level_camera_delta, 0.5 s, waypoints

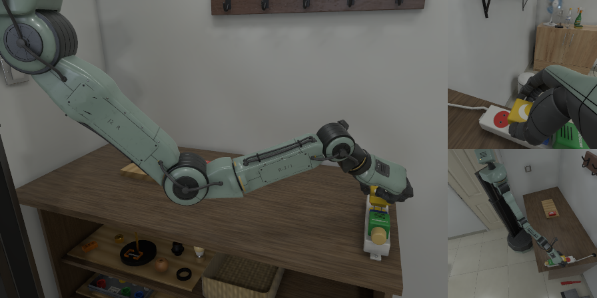R 406 450 821, 19 83 53, 94 0 -35, 45, tips 20 24 148, 31 89 150, 8 88 150, -13 51 67. Base. Camera 1347, -1 36 93, 100 3 0

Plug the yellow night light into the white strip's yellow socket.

R500512500501502502485t504544485i498477495m499478492r500500500 B500500500
